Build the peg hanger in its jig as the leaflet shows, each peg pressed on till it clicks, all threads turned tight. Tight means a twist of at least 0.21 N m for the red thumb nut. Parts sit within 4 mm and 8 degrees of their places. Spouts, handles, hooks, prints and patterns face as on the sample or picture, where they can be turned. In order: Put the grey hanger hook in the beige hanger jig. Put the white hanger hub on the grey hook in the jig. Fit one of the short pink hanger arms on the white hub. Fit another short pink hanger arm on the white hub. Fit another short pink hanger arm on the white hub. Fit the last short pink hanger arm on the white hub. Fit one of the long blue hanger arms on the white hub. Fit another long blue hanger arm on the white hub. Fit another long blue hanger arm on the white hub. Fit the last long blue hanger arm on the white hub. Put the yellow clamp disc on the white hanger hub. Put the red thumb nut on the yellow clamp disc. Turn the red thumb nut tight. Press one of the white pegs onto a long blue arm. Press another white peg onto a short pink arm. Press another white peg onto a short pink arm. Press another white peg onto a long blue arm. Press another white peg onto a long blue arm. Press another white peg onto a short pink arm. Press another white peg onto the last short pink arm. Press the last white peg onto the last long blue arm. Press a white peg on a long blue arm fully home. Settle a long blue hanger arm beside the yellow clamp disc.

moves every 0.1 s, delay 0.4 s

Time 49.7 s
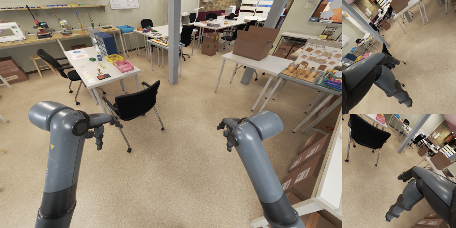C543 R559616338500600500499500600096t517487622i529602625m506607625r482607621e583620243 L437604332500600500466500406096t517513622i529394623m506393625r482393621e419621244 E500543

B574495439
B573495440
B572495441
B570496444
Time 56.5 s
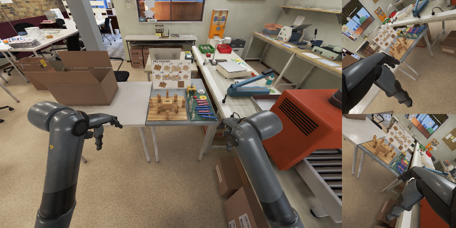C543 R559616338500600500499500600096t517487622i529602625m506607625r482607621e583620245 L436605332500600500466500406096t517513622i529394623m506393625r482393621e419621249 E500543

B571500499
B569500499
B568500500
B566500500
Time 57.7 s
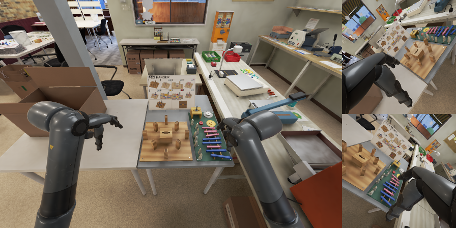C543 R559616338500600500499500600096t517487622i529602625m506607625r482607621e583620242 L436604332500600500466500406096t517513622i529394623m506393625r482393621e419621246 E500543

B543500500
B540500500
B537500500
B534500500
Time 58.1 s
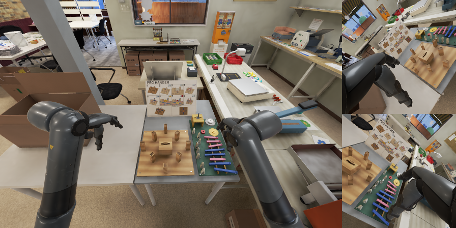C543 R559616338500600500499500600096t517487622i529602625m506607625r482607621e583620245 L436605332500600500466500406096t517513622i529394623m506393625r482393621e419621249 E500543

B531500500
B527500500
B523500500
B520500499
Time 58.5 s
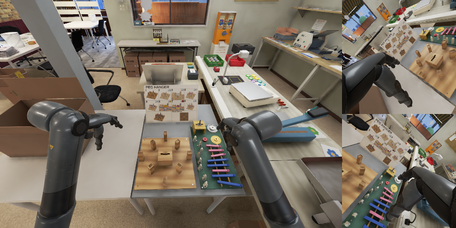C543 R559616338500600500499500600096t517487622i529602625m506607625r482607621e583620243 L436605332500600500466500406096t517513622i529394623m506393625r482393621e419621247 E500543

B517500499
B514500500
B510500500
B506500500
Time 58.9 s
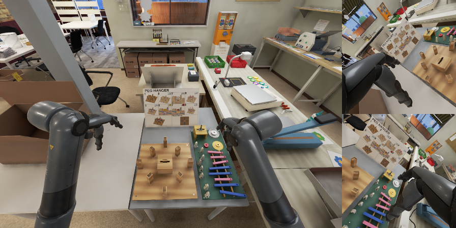C543 R559616337500600500499500600096t517487622i529602625m506607625r482607621e583620244 L436605332500600500466500406096t517513622i529394623m506393625r482393621e419621248 E500543

hold
hold
hold
hold
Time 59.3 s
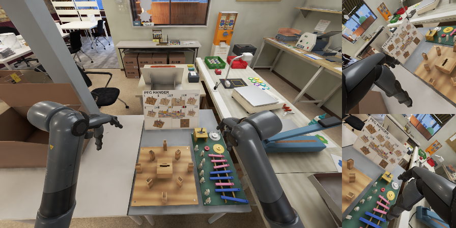C543 R559616337500600500499500600096t517487622i529602625m506607625r482607621e583620244 L436605332500600500466500406096t517513622i529394623m506393625r482393621e419621249 E500543

hold
hold
E500509
E500520
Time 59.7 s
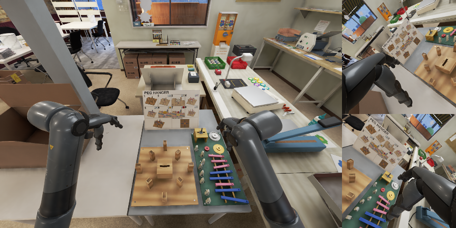C543 R559616338500600500499500600096t517487622i529602625m506607625r482607621e583620246 L436604332500600500466500406096t517513622i529394623m506393625r482393621e419621250 E500543

E500526
hold
hold
hold
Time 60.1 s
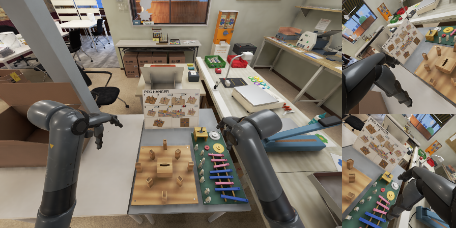C544 R559616338500600500499500600096t517487622i529602625m506607625r482607621e583620245 L436604332500600500466500406096t517513622i529394623m506393625r482393621e419620250 E500544

hold
hold
hold
hold
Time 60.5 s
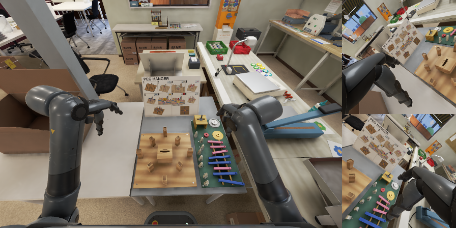C549 R559614339500600500499500600096t517487622i529602625m506607625r482607621e583618246 L437603333500600500466500406096t517513622i529394623m506393625r482393621e419619251 E500549

hold
Rr500496501
Rr502477500
Rr505443482
Rr505440457
Rr503459450
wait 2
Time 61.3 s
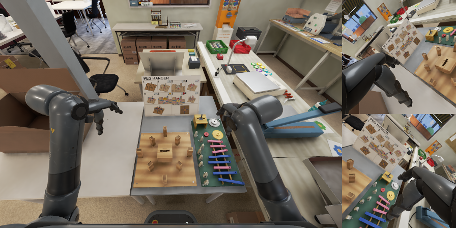C549 R559614339500600500499500600096t517487622i529602625m506607625r483593622e583618246 L437603333500600500466500406096t517513622i529394623m506393625r482393621e419619251 E500549

Rr500500494
R500501502t500504501i500498500m500496500r500501496
R499506508t500509502i499493500m500490500
R497512516500501500500t500513502i499491500m500488500
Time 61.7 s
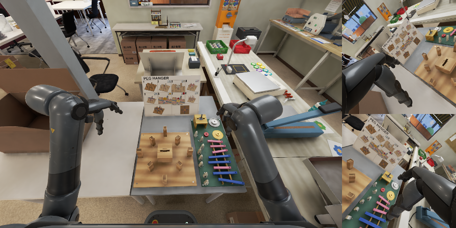C549 R559614339500600500499500600096t517487622i529602625m506607625r487540574e583618246 L437603333500600500466500406096t517513622i529394623m506393625r482393621e419619251 E500549

R496517525500505500500t500513501i499493499m500488500
R495523532501511500500i499493499m500488500
R494529540502519500500t500504499i499491499m500488500
R494533545502525499500t500503498i499490499m500488500
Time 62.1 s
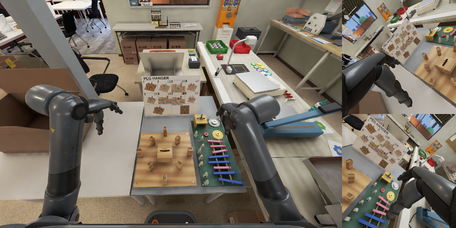C549 R559616341500600500500500600090t517492623i528596626m506601625r487540567e583618247 L437603333500600500466500406096t517513622i529394623m506393625r482393621e419619251 E500549

R493535549503528499500t500508499i499489500m500488500
R492536550503529499500t500510500i499488500m500488500
R492537549503530499500t500511500i499488500m500488500e476488541
R492537547503529498500t500511500i499488500m500488500e484480545
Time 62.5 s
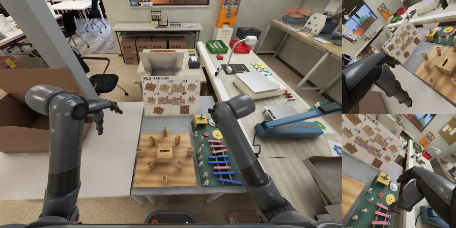C549 R556626356500600501520499598066t517503624i527585625m506586625r487540567e578619254 L436603333500600500466500406096t517513622i529394623m506393625r482393621e419619251 E500549

R495535542503526498500t500510500i500495500m500495500e487476545
R496532536502522499500t500510500i500496500m500496500e486474541
R498527527502514500500t500504500e488478532
R499522519502508500500t501515497i499490498m500490497r500500498e488484521
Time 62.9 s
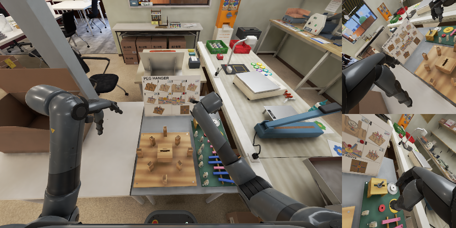C549 R553642376503600503558496581041t517514624i526571625m506571625r487540567e567616269 L437603333500600500466500406096t517513622i529394623m506393625r482393621e419619251 E500549

R500518510t500502500i500499500m500499500r500500499
R500513504t500507498i500497499m500497499
R500509501500500500500t499498501i500504501m500504501r500500501
R500506500
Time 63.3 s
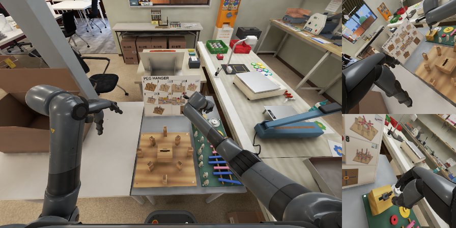C549 R551655390505600503577494563025t517524624i525566625m506566625r487540567e561606286 L437603333500600500466500406096t517513622i529394623m506393625r482393621e419619250 E500549

R500503500
hold
hold
hold
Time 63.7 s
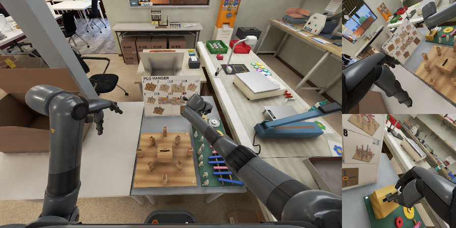C549 R551660392506600504579493561016t517530622i525562624m506562624r487540566e558604290 L436603333500600500466500406096t517513622i529394623m506393625r482393621e419619251 E500549

hold
R498503500
R496506500
R497508500
R499509500
R500508500
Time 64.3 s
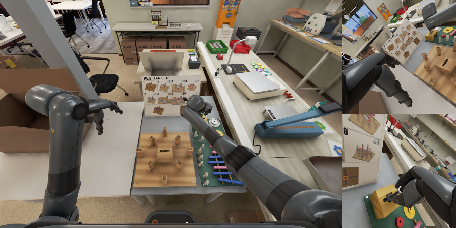C549 R551661392506600504579493562020t517528623i525565625m506565624r487541567e557603290 L437603333500600500466500406096t517513622i529394623m506393625r482393621e419619251 E500549

R500507500
hold
R500501499
hold
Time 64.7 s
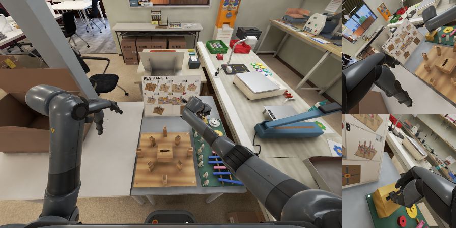C549 R550665392506600504579493561020t517528623i525565625m506565624r487541567e556603290 L437603333500600500466500406096t517513622i529394623m506393625r482393621e419619251 E500549

Rt500505500i500495500m500496500
hold
Rt500505500i499495500m500496500
Rt500504500i499494500m500496500
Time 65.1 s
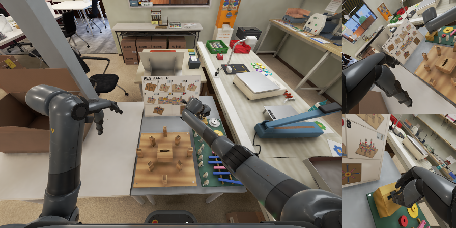C549 R550666392506600504578493562020t517528623i525565625m506565624r487541567e555603290 L437603333500600500466500406096t517513622i529394623m506393625r482393621e419619251 E500549

R500500500t500504500m500496500
Rt500504500i499494500m500496500
Rt500504500i499494499m500495500
Rt500504500m500496500
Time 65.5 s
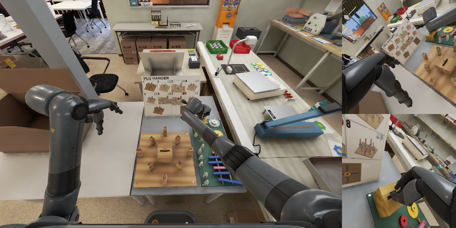C549 R550666392506600504579493562011t517533623i525560625m506561624r487541567e555603290 L437603333500600500466500406096t517513622i529394623m506393625r482393621e419619251 E500549

R500499500t500504500i500497500m500495500
R500496500t500503499i500499500m500500499
R500493500t501505498i500498499m500499499r500500497
R500490500t500504498
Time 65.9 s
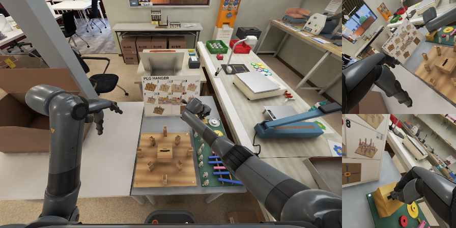C549 R550666392506600504579493562000t517537624i524553625m506556625r487541567e555603290 L437603333500600500466500406096t517513622i529394623m506393625r482393621e419619251 E500549

R500490500t500505499i500497499m500496499r500500497
R500492500t500504499r500500497
R500495500
hold
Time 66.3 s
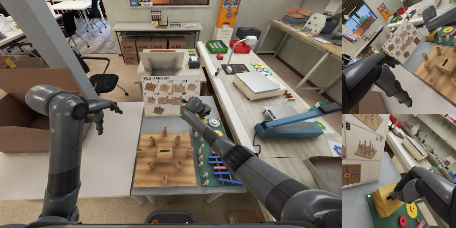C549 R550664392506600504579493561000t517539623i524552625m506555625r487541565e556603290 L437603333500600500466500406096t517513622i529394623m506393625r482393621e419619251 E500549

hold
hold
R500499499500495500500
R500498499500491500500
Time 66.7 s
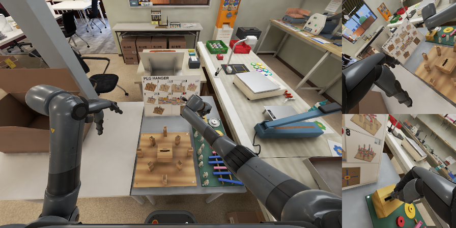C549 R550661392506600504579493562000t517539624i524551624m506555625r487541562e556603290 L437603333500600500466500406096t517513622i529394623m506393625r482393621e419619251 E500549

R500497500
R500496500500498501500
R500495500
R500496500500500500500
R500497500
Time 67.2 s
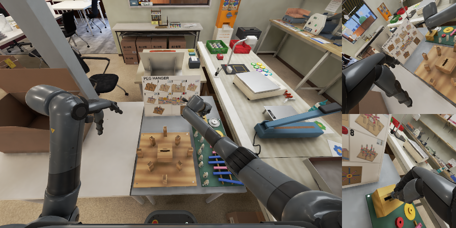C549 R550661392505600504576493565000t517539624i524551624m506554625r487541562e559605288 L437603333500600500466500406096t517513622i529394623m506393625r482393621e419619251 E500549

hold
hold
hold
R500491500
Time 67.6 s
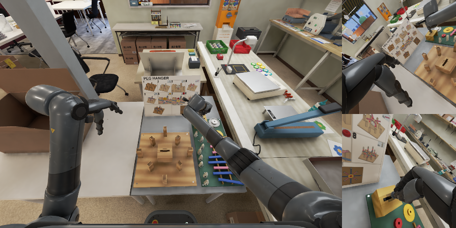C549 R550659392505600504573494568000t517539624i524551624m506554625r487541562e560605288 L437603333500600500466500406096t517513622i529394623m506393625r482393621e419619251 E500549

R499481500
R498470498
R495464494
R482467481e504506493
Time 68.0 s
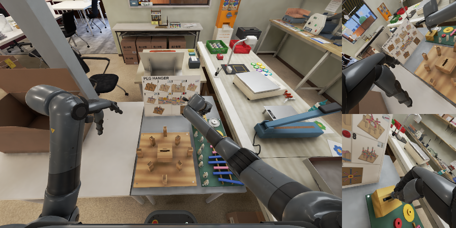C549 R550659392505600504573494568000t517539624i524551624m506554625r487541562e559605288 L437603333500600500466500406096t517513622i529394623m506393625r482393621e419619251 E500549

R467475468t500505499r500501499e505509488
R458485459t500506498m500496498e502511486
R455492456r500501499e495513484
R454497455r500500499
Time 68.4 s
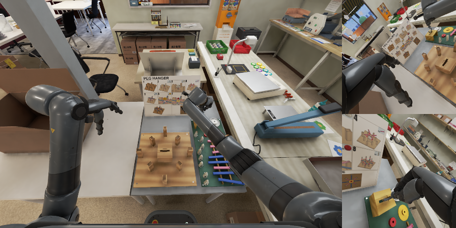C549 R548646390505600505573494568000t517539624i524551624m506554625r487541562e561605287 L436603333500600500466500406096t517513622i529394623m506393625r482393621e419619251 E500549

R453499455
R453499454
R454500454
R454501455499500501500
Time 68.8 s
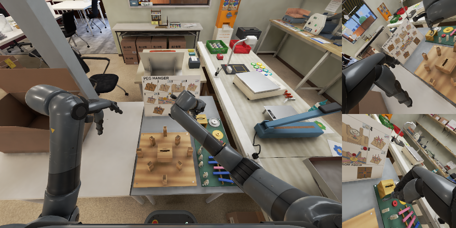C549 R531639373505600505573493568000t517539623i524551624m506554625r487542561e562610282 L437602333500600500466500406096t517513622i529394623m506393625r482393621e419619251 E500549

R454502455e480506485
R458503459
R463505464e484502490
R470508470e487502492
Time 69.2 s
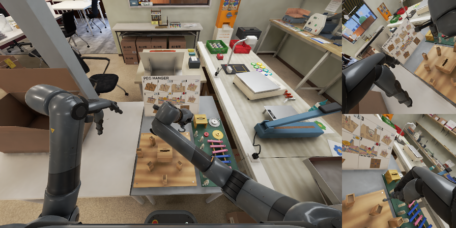C549 R512638354504600505573493568000t517539623i524551624m506554625r487541560e554615274 L437602333500600500466500406096t517513622i529394623m506393625r482393621e419619251 E500549

R477510478t500504499i500499500e489502491
R486512486e494502494
R493512493r500500501e500500499
R498510498e504500502
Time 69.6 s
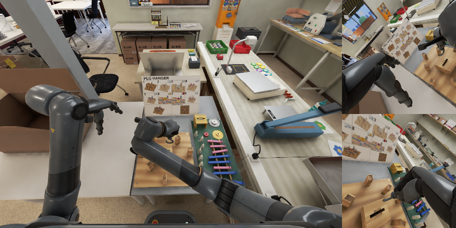C549 R496640339504600505574494567000t517539623i524551624m506554625r487541560e546617268 L437603333500600500466500406096t517513622i529394623m506393625r482393621e419619251 E500549

R500507500e505499504
R500504500
hold
hold
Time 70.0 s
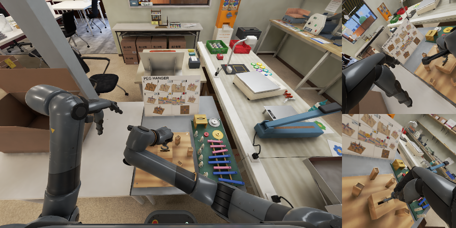C549 R489645332504600505574494568000t517539624i524551625m506554625r487541561e543618266 L437603333500600500466500406096t517513622i529394623m506393625r482393621e419619251 E500549

hold
hold
hold
hold
R501501499501499501500
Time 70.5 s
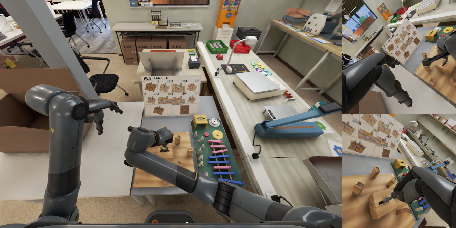C549 R489646332504600504573494568000t517539624i524551625m506554625r487541561e544618267 L437603333500600500466500406096t517513622i529394623m506393625r482393621e419619251 E500549

R501502499502499503500
R502503499502500503500
R501504500501500502500
R501506500
R500506500
R500506500
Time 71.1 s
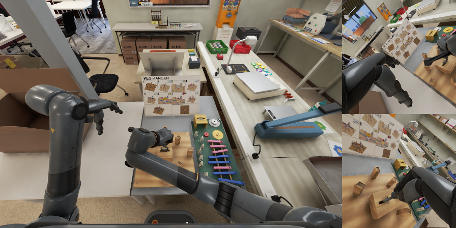C549 R489647332502600506573495568000t517539624i524551625m506554625r487541561e546618266 L437603333500600500466500406096t517513622i529394623m506393625r482393621e419619251 E500549

R500505500
R500504500
R500502500
hold
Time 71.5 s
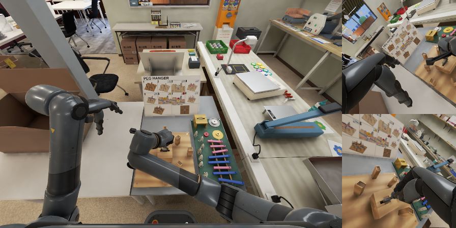C549 R490649332500600507573496568000t517539624i524551625m506554625r487541561e547619265 L437603333500600500466500406096t517513622i529394623m506393625r482393621e419619251 E500549

hold
R500505499500500501500
R501511499500500503500
R501515499
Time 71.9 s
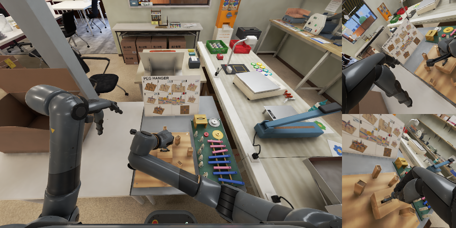C549 R490651332500600507573496568000t517539624i524551625m506554625r487541561e547619264 L437603333500600500466500406096t517513622i529394623m506393625r482393621e419619251 E500549

R500515500
R500515500
R500514500
R501511500
R500508500
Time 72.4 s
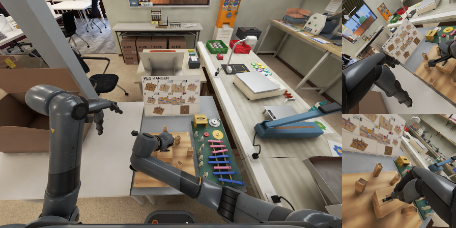C549 R490654332497600507573498568000t517538624i524551625m506554625r487541561e548620263 L437603333500600500466500406096t517513622i529394623m506393625r482393621e419619251 E500549

R500505500
R500503500
hold
hold
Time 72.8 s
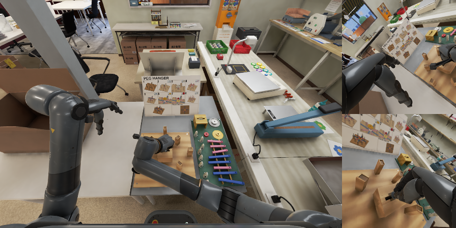C549 R490660332497600507573497568000t517538624i524551625m506554625r487541561e548620262 L437603333500600500466500406096t517513622i529394623m506393625r482393621e419619251 E500549

hold
R500501499
R499502499
R499505500
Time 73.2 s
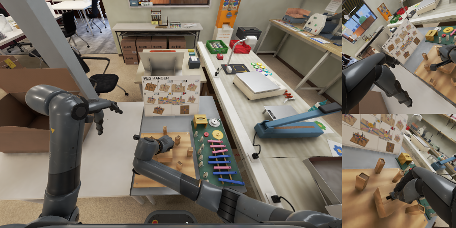C549 R490662332497600507573497568000t517538624i524551625m506554625r487541561e548620262 L437603333500600500466500406096t517513622i529394623m506393625r482393621e419619251 E500549

R499506500t500504499m500498499
R500504500t500501500i500499500m500499500
Rt500499500i500501500m500501500
Rt500499500i500502500m500502500
Rt500498500i500503500m500502500
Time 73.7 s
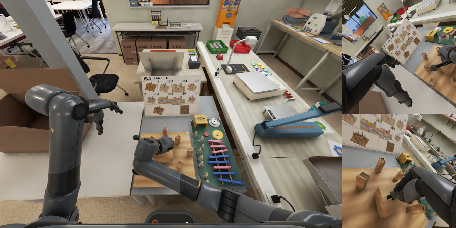C549 R489663332497600507573497568000t517538624i524551625m506554625r487541561e547620262 L437603333500600500466500406096t517513622i529394623m506393625r482393621e419619251 E500549

Rt500497500i500504500m500503500
Rt500494500i501508500m500506500r500500501
R500500500t500492500i501512500m500509500r500499503
Rt500494500m500507500r500499504
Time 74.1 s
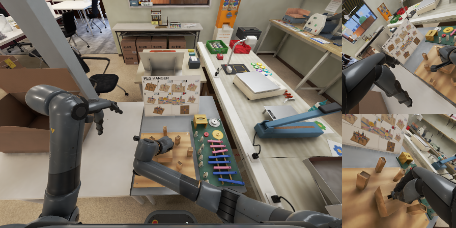C549 R489664332497600507573497568000t517537624i524551625m506555625r487541561e547620261 L437603333500600500466500406096t517513622i529394623m506393625r482393621e419619251 E500549

Rr500499504
hold
hold
R500498500r500500501
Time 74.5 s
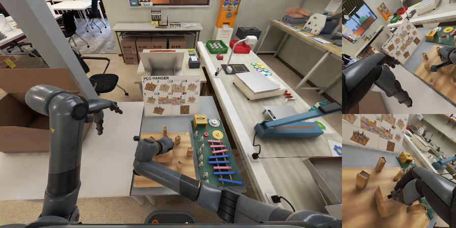C549 R489664332497600507573497568012t517532624i525559625m506561625r487541562e547620261 L437603333500600500466500406096t517513622i529394623m506393625r482393621e419619251 E500549

R500491500e502499504
R500482500
R504472502
R510468507
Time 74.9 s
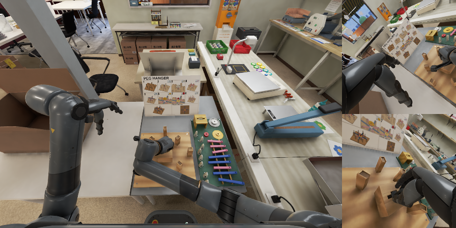C549 R489664332497600507573497568020t517529624i525565625m506565625r487540566e547620261 L437603333500600500466500406096t517513622i529394623m506393625r482393621e419619251 E500549

R525475518
R541486529
R550496535499499499500e531496511
R552502537t500498500i500502500m500502500e531494511
